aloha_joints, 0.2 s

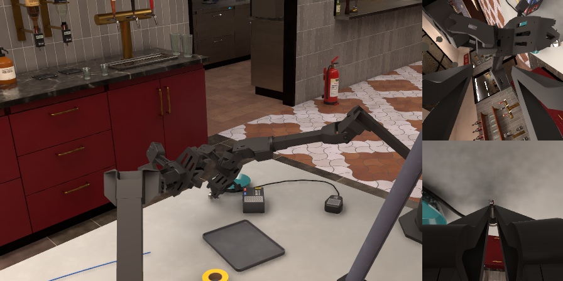R joints 39 50 55 -18 50 25, 596 -103 26, 49 9 -87, -35 93 -10, 5. L joints 36 35 79 109 36 -59, 524 -14 178, 32 -93 -16, 43 30 -85, 44. Camera -472 681 724, 75 -55 -36, -60 -80 -4
[0.636, 0.619, 1.384, 1.897, 0.634, -1.038, 0.67, 0.674, 0.868, 0.952, -0.313, 0.876, 0.437, 0.07]

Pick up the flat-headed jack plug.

[0.644, 0.642, 1.365, 1.907, 0.629, -1.046, 0.67, 0.674, 0.785, 0.985, -0.260, 0.924, 0.294, 0.00]
